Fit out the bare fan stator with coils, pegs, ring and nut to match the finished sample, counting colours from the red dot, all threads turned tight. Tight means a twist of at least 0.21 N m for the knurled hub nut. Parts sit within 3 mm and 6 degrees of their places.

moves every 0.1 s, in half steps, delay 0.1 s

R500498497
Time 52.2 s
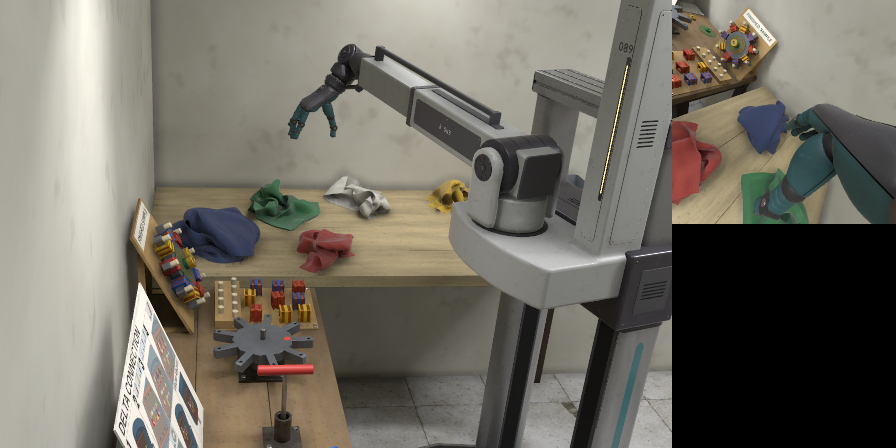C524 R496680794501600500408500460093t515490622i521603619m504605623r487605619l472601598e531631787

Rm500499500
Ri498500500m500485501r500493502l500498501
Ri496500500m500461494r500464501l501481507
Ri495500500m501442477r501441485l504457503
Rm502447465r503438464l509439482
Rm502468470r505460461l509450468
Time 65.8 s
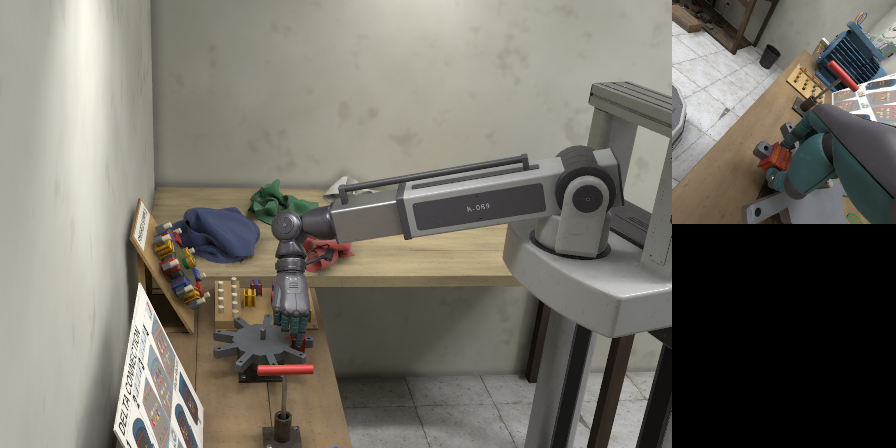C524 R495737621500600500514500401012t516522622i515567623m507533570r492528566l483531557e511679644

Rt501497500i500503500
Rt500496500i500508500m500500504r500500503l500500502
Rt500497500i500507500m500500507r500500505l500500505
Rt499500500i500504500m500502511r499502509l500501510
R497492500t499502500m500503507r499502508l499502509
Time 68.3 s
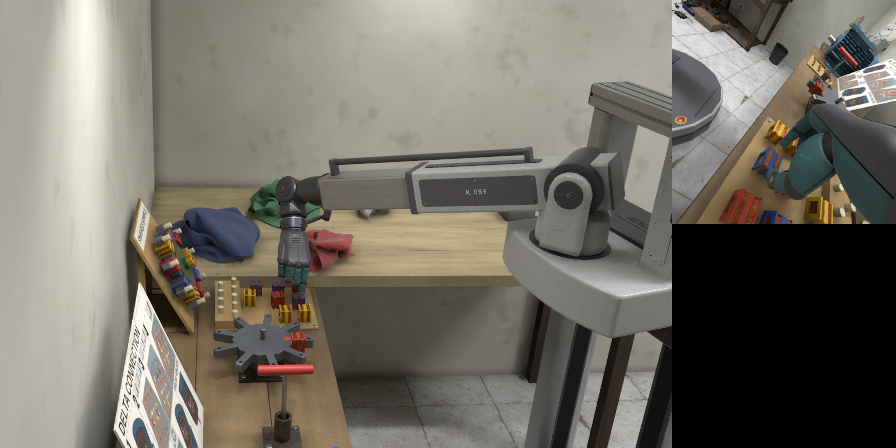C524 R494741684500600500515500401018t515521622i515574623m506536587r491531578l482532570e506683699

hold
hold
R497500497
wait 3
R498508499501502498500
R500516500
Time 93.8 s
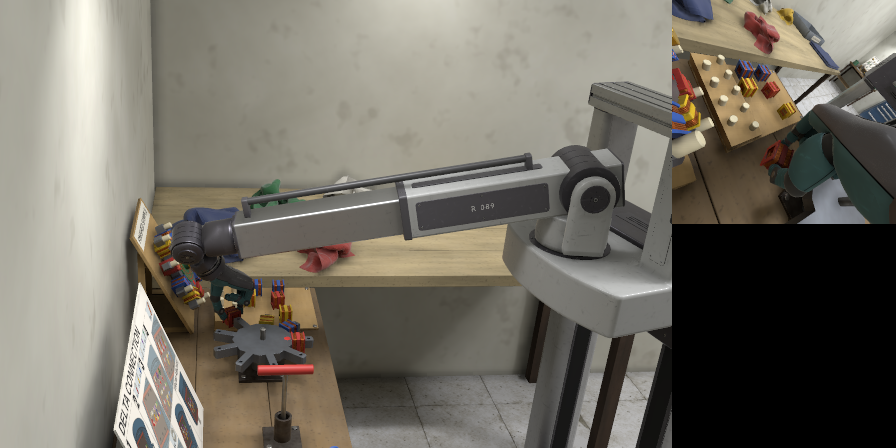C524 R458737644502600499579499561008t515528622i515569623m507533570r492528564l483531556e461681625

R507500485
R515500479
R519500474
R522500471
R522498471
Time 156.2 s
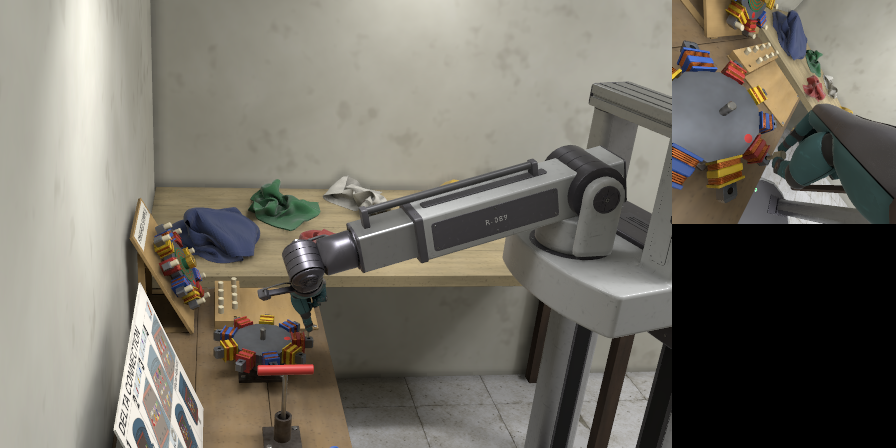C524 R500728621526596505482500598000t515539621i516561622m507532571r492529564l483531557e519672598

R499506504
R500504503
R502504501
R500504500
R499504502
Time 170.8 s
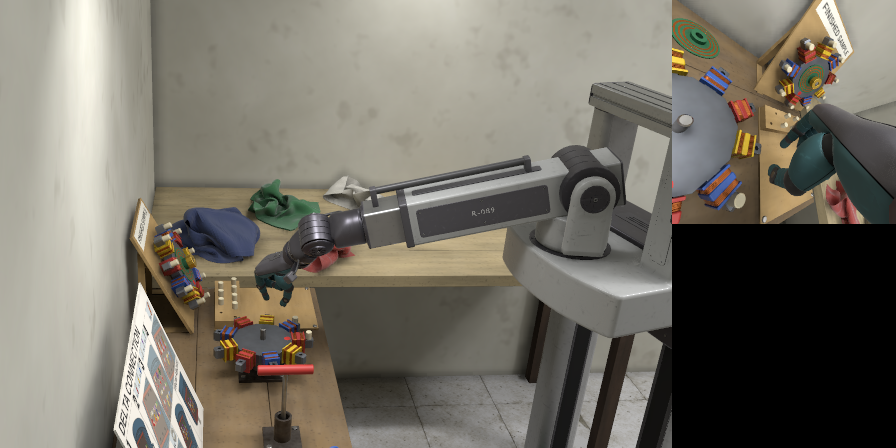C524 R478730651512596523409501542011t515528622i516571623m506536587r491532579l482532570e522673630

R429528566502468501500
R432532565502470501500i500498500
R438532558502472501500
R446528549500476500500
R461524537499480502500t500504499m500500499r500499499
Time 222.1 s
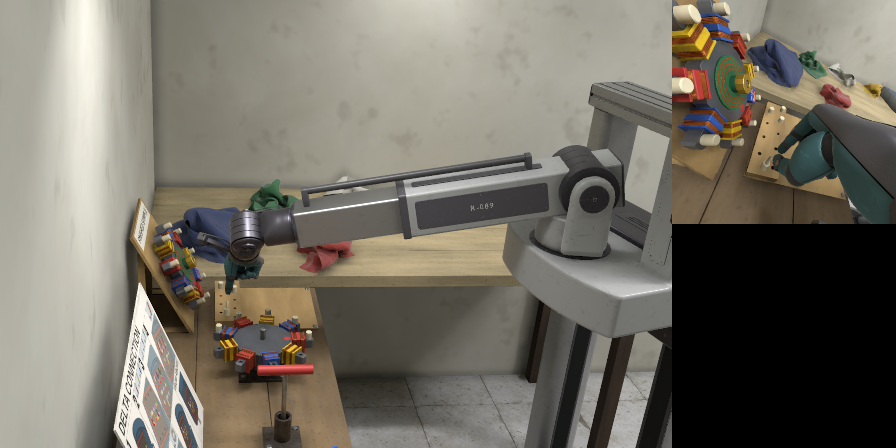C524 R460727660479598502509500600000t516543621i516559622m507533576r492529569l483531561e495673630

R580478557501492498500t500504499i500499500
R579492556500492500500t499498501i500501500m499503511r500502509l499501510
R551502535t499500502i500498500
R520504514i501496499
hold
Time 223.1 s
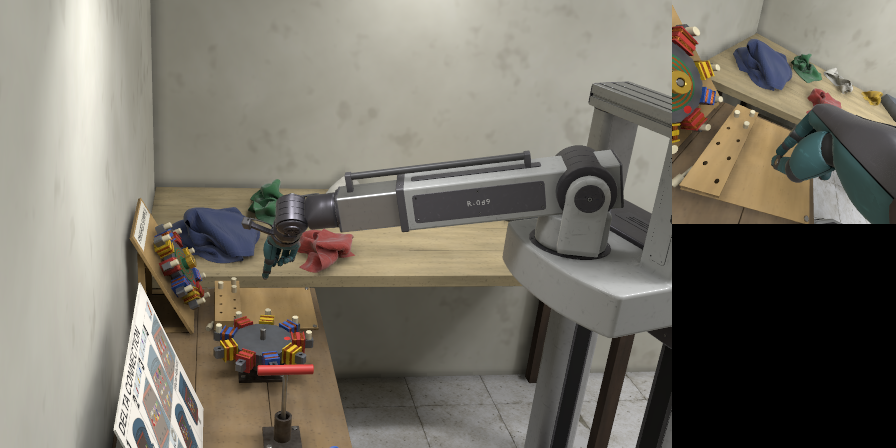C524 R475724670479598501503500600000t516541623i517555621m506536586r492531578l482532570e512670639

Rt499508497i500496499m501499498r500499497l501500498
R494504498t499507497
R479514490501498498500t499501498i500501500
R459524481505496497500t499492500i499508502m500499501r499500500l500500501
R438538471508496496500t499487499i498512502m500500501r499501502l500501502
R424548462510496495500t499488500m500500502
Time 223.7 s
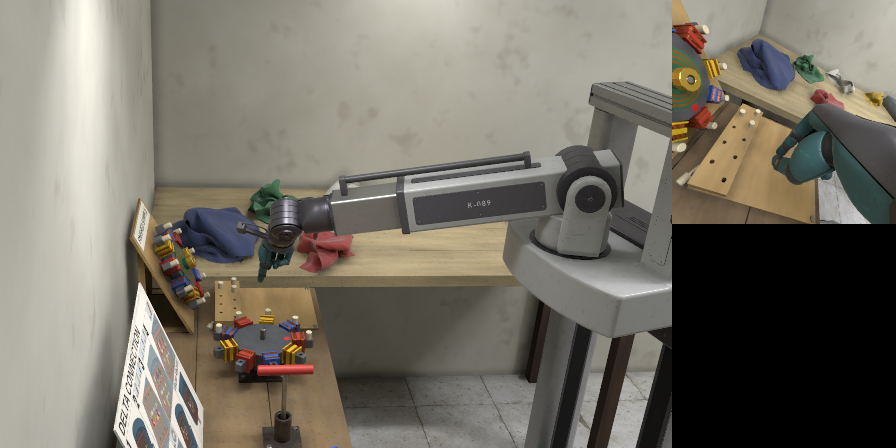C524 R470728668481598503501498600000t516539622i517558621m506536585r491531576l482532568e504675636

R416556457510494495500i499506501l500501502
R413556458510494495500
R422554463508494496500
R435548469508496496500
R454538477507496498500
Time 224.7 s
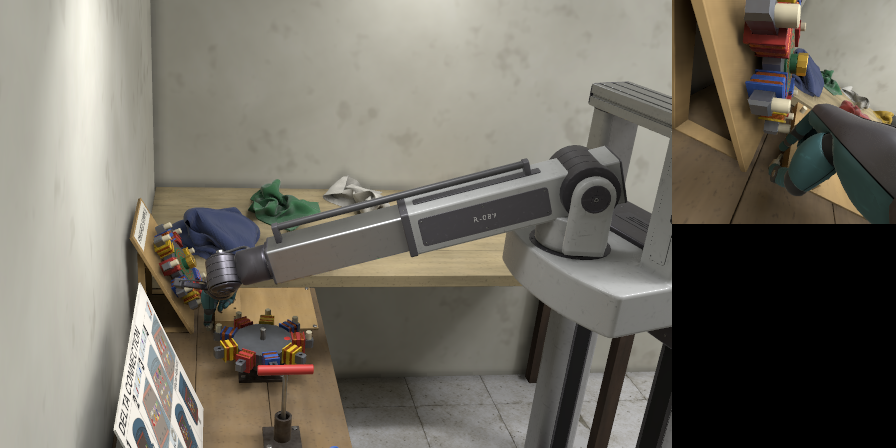C524 R444747656486598513495486599007t515529622i515566623m506536586r491532578l482533570e479694623

R498508499500500500500
R497514500
R497518500
R499518502500500500500i500501500
R498518499
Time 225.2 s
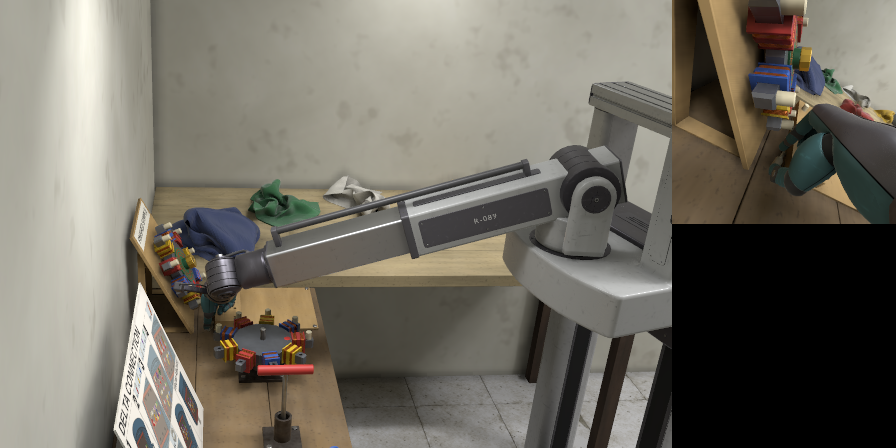C524 R444750656486598513495486599007t515529622i515566623m506536586r491532578l482533570e479697623

R497514500
R497508500
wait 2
Rt500502500i500498500
Rt500505500i501495499
Ri501495499
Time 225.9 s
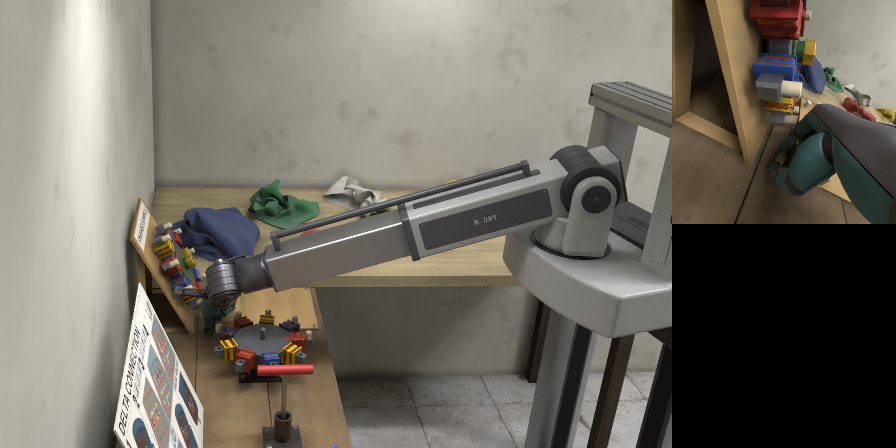C524 R444752656485598513495486599006t515529622i515566623m506536586r491532578l482533570e479698623

Rt500505500
Rt500504500i500502501
Rt500502500i499504501
Rt500502499i499504501r500499499l501500500
Rt500507498i500497500m500499496r501499496l501499497
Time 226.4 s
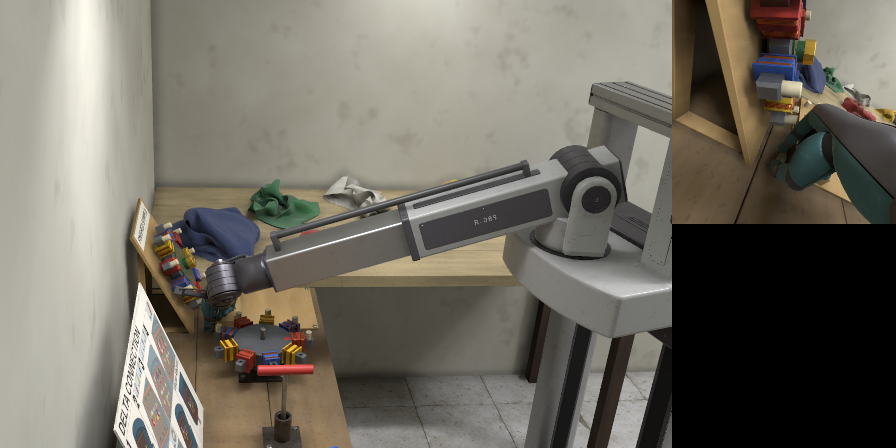C524 R444752656485598513495486599000t515535622i515564622m506536586r491532578l482533570e479698623

Ri501495499m500498496
Rm500498496r500499496l501499496
Rt501505499i501495499m500498496r500499496l501499496
Rm500498496r500499496
Rm500499496r500499496l501500497
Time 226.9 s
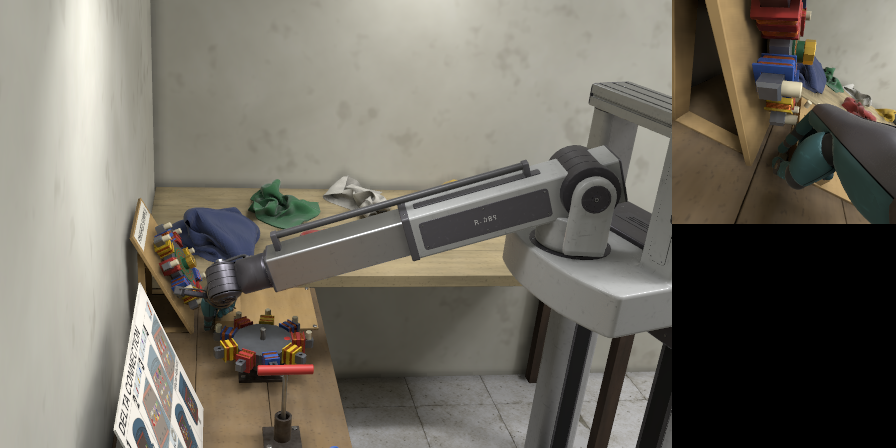C524 R444752656485598513495486599000t515539621i516561622m506534582r492530573l482531565e479698623

Rm500499496r500499496l501500497
Rr500499496
R498502499500500500500m500500497r500500497
R500502497499500502500
R500500494496500505500
R501496493495500506500r500500498
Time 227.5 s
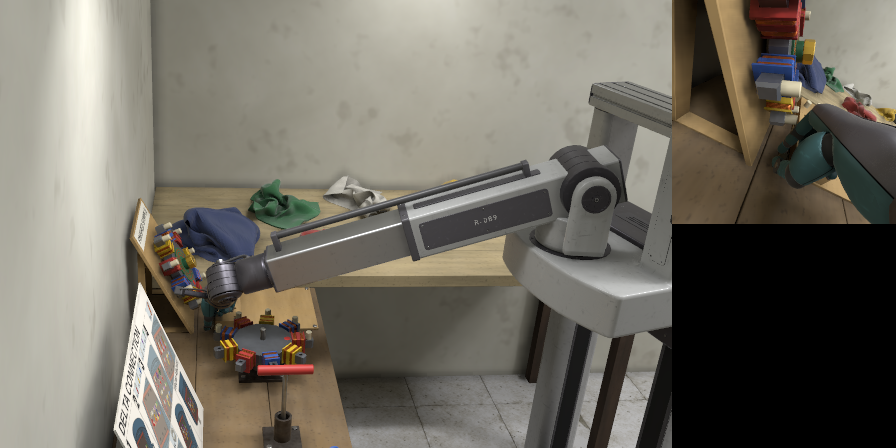C524 R444752655484598513495486599000t516540621i516561622m506533576r492529569l483531561e480698622

R502492488495496503500t500502499i500499500
R501488483494492498500t499500500i499501500m500500501r500500499l501500502
R500488479501486490500
R497490476507480485500t499498502m500503511r499502509l499502510
R494494479507472485500t499501502i499504501r499502509
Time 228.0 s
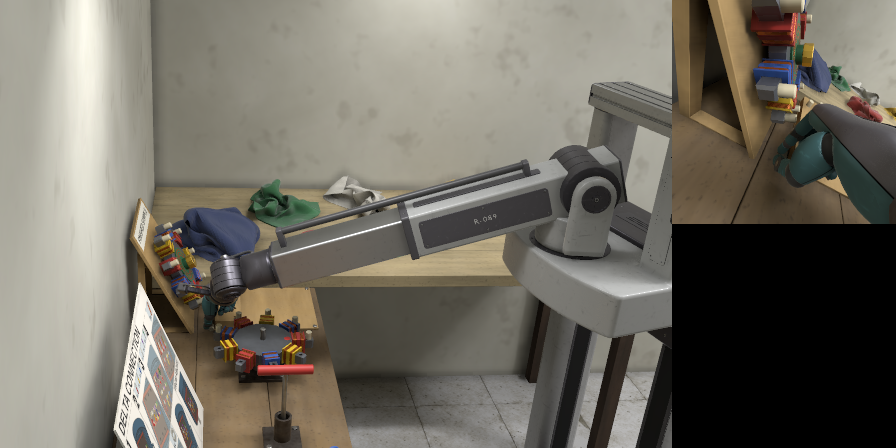C524 R444750651485598509488489599000t515542621i516560622m506534577r492529569l483531562e481695620

R492500485505466488500
R495506490500462494500t500504500
R494508492496464499500i500499500
R497506497496476499500i501496499m500500502
Ri501495499
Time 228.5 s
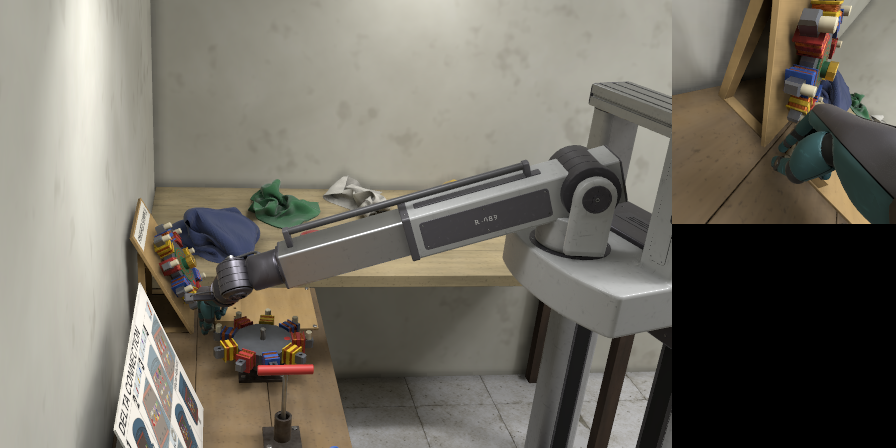C524 R443750648489599507459489590000t516540623i516563622m506536585r491531578l482533570e486695622

hold
R498500499500500500500i499504501
hold
Ri499504501
Rt499502499i500497500
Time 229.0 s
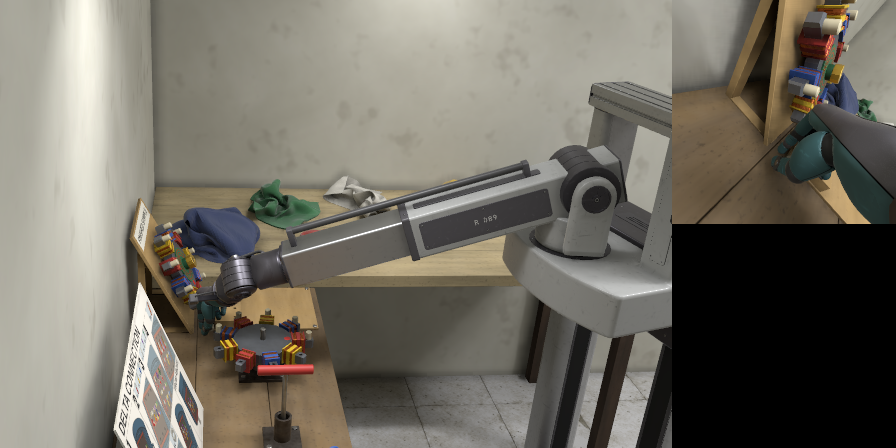C524 R443750648489599507457489589000t516540623i516563622m506537586r491531578l482533570e486695622

R506490508494504500500t499493499i500499500
R517474517484508500500t499489499i499503500
R522472524476510501500t499487499i499509501
R521482528472512502500t500487500i499512501
R509494526472514502500t500491500
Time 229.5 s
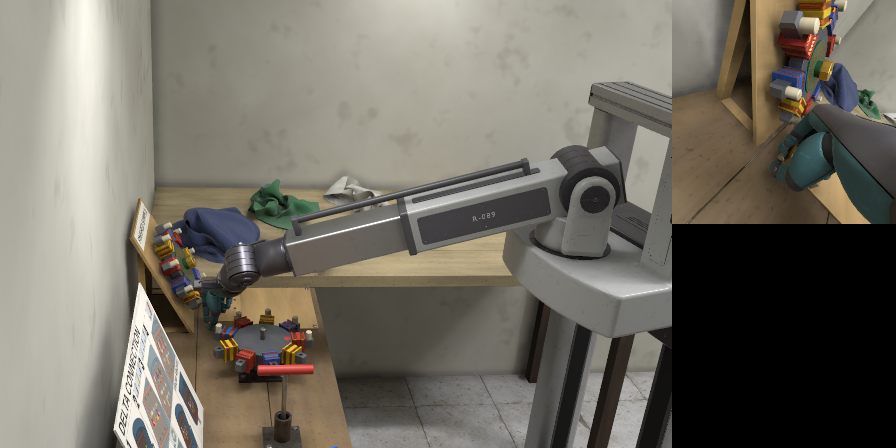C524 R446746651488599495462500592007t515529622i515567623m506536587r491531578l482533570e490688630

R495502525473514501500i500504500
R487504518480510502500
hold
Ri500501500
R497500500500500500500i500503500
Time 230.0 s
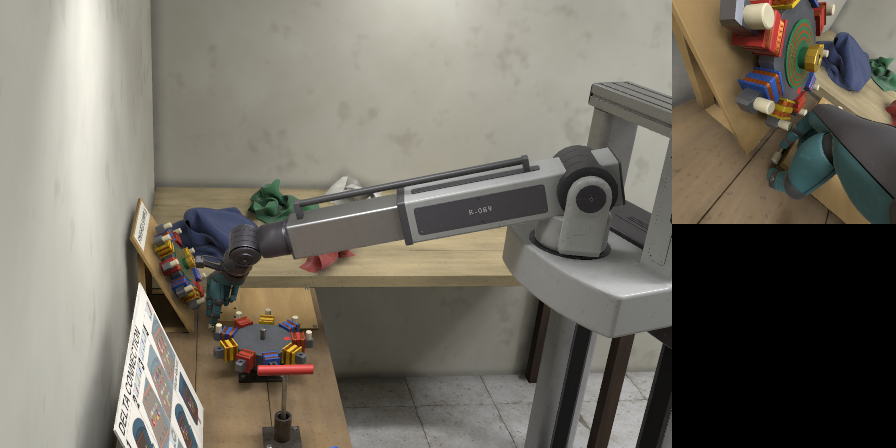C524 R446746655485597480470515594016t515523622i515571623m506536587r491531578l482533570e488686638

Ri500503500
R499506502i500504500
R499514504
R499518504i500505500
R497518503
R497516500
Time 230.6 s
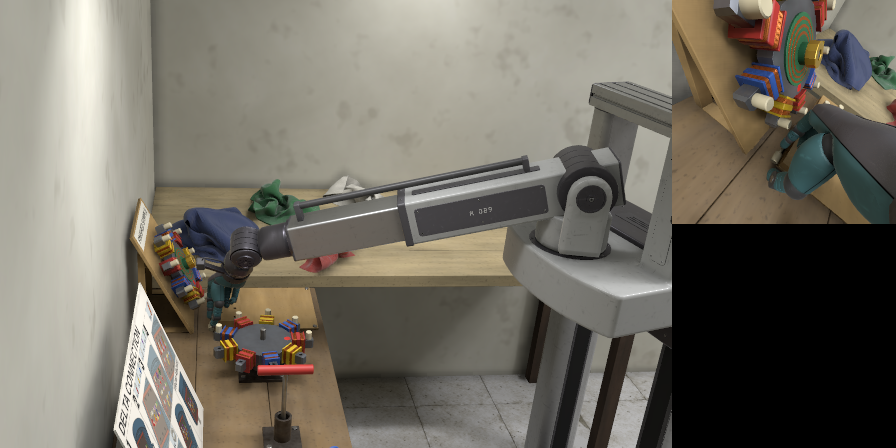C524 R446748655485597480470515594017t515522622i515572623m506536587r491531578l482533570e489689638

R496514499
R497510495i500504501
R495506490i501504501
R496504486
R499502483500498497500
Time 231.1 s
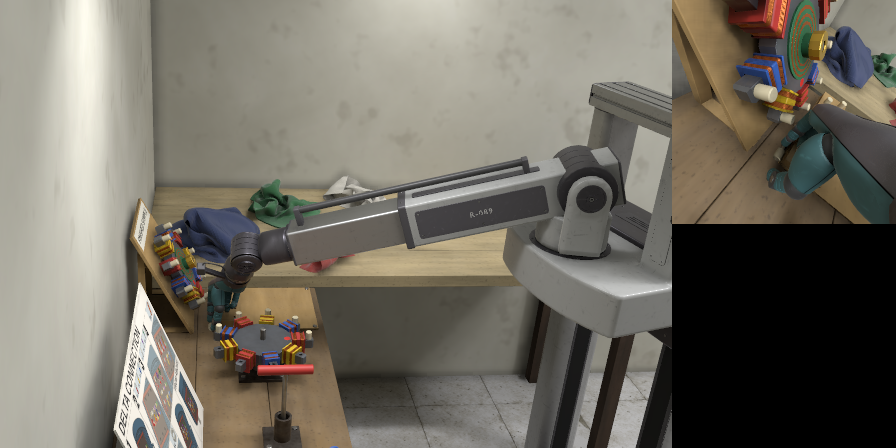C524 R446750654485597480470515594019t515522622i515576623m506536587r491531578l482533570e489690637

R501500480i501499500
R501500480i500497500
R503500481
R503500484i499498500
R500500487
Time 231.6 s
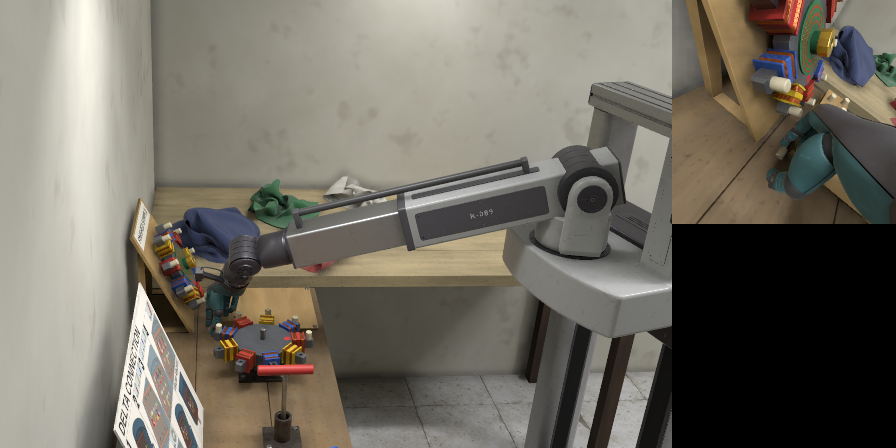C524 R447750649486597480470515594018t515522622i516574623m506536587r491531578l482533570e489690633

R499500492
R500500494
hold
hold
hold
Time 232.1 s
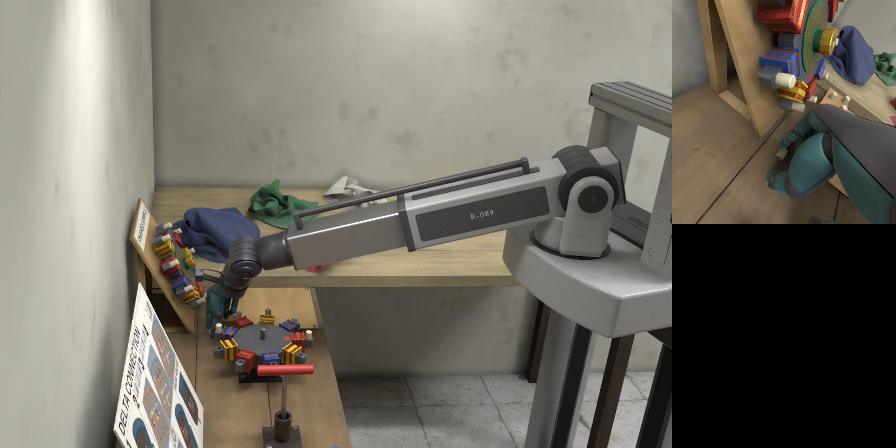C524 R447750648486597480470515594018t515522622i515573623m506536587r491531578l482533570e489690632

R501500496501490496500
R504500493503478490500
R505500491505474488500
R504500493505476491500
R502500494502486494500
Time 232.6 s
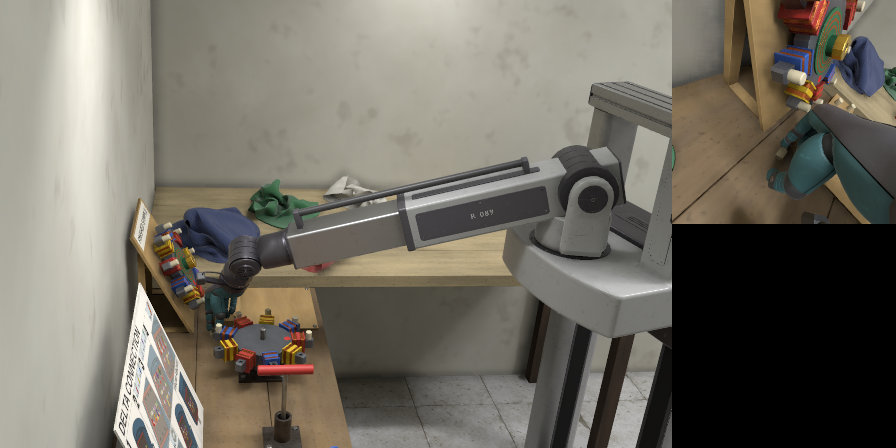C524 R448750646496598481456515588018t515522622i515573623m506536587r491531578l482533570e489689632

R500498497501494498500
R497494500503490500500
R496490502507482501500
R496492502507486501500
R499498502
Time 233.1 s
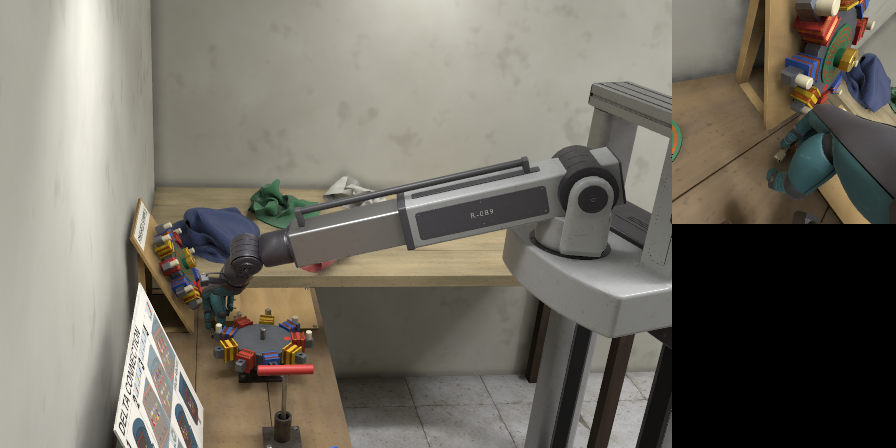C524 R448749646499599485447512584018t515522622i515573623m506536587r491531578l482533570e490688632

hold
hold
R498500499504484498500t500502500i500493500
R498502499508470496500t500505500
R498502499511464496500
R498502499511464496500t500505500
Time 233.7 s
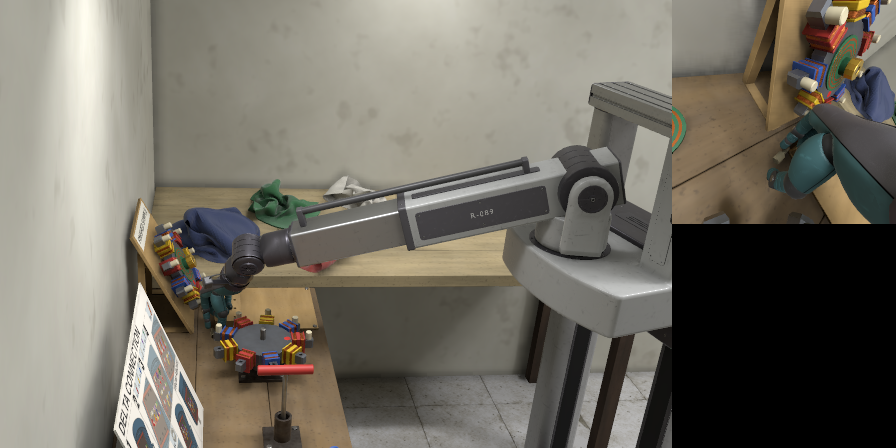C524 R448749647502599489436510576012t515525622i515568623m506536587r491531578l482533570e491688633

R498500499511464499500t501503499i501495499m500500499r500500499l501500500
R499502502511464499500t501505498i501493499m500498496r500499496l501499497
R499502502511464499500t500501500i500501500m500500501r500500499l500500501
R500502500511464499500i500503501m500500501l500500501
R500500497510464501500i499504501
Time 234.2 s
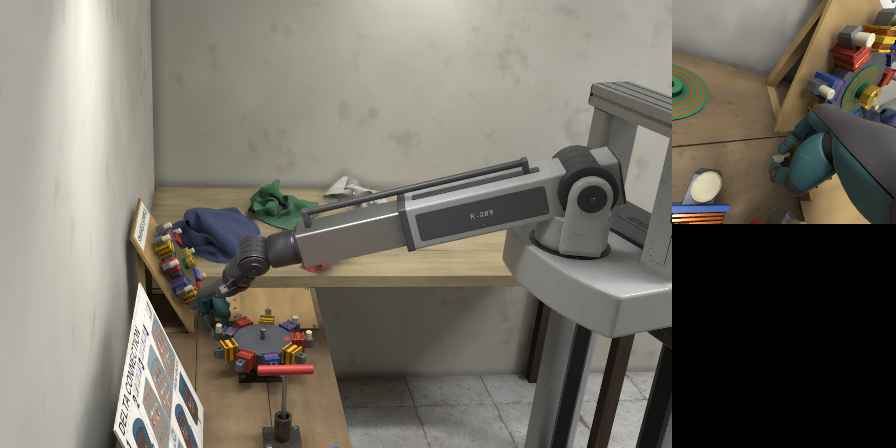C524 R448749647506600500414505551004t515530621i516563622m506535585r491531577l482532569e494689635

R500500500510464501500
R500500500510464501500
R500502500510464501500
R500502500510466501500
R499502502510466501500
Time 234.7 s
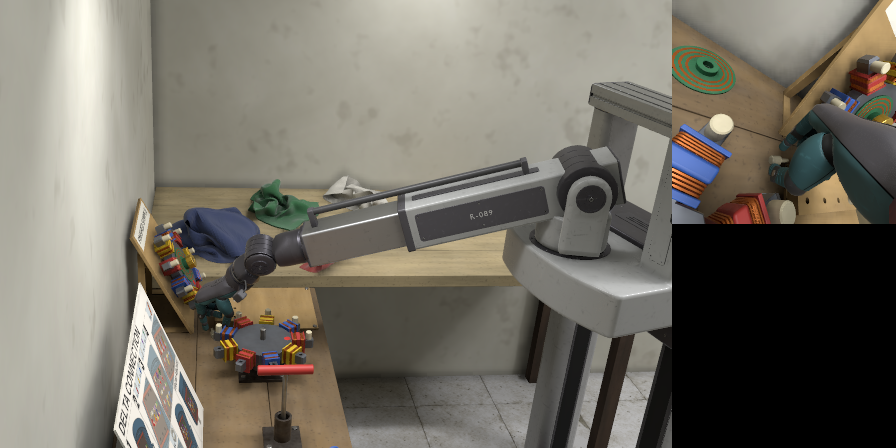C524 R448750647504599512402501521007t515529622i515566623m506536586r491531578l482532570e497690638

R499502502510464501500
R499500502510464501500
R499500502509466502500
R499500502507468501500
R499500502504478498500
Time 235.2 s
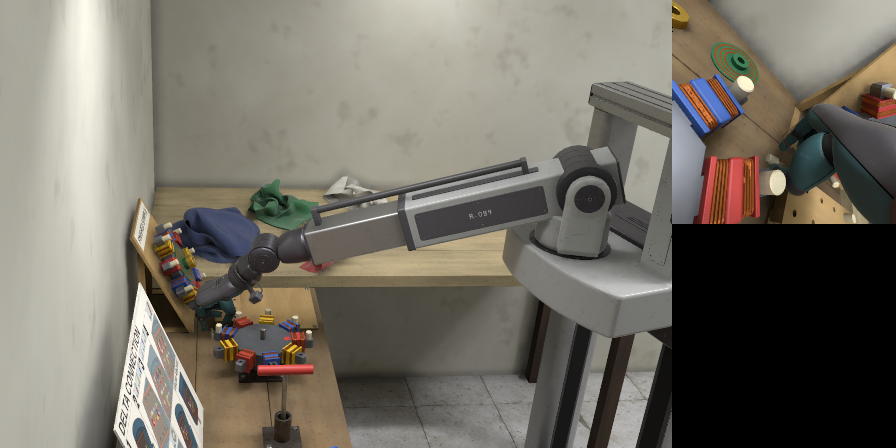C524 R448750648498598520401500490007t515529622i515566623m506536586r491531578l482532570e499691642

hold
hold
hold
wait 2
R500502497
hold
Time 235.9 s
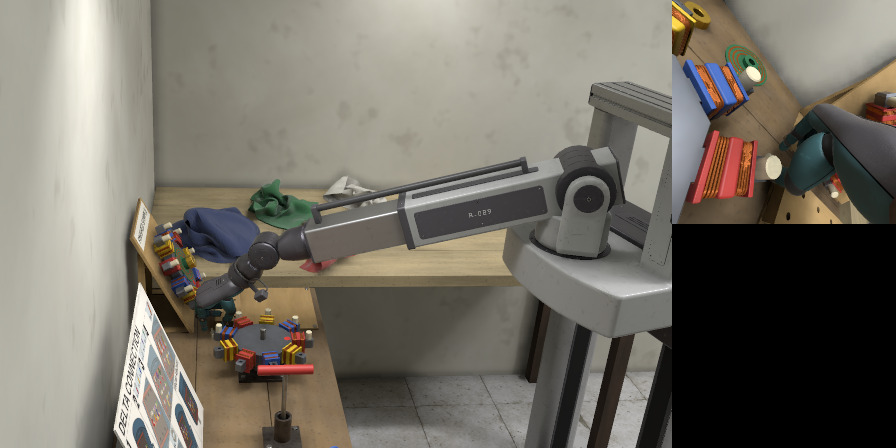C524 R447750648497598521401501483007t515529622i515566623m506536586r491531578l482532570e498691643

hold
hold
R503504503488490498500
R507506504480480496500
R505510504483484496500
R500512500
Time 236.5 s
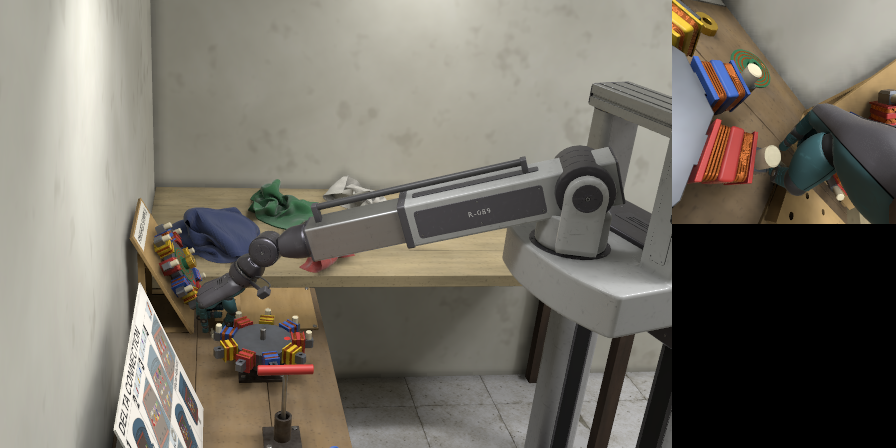C524 R449751648498599513403501474007t515529622i515566623m506536586r491531578l482532570e498692649

R498514499
R497512500l501501501
hold
Rl501501502
hold
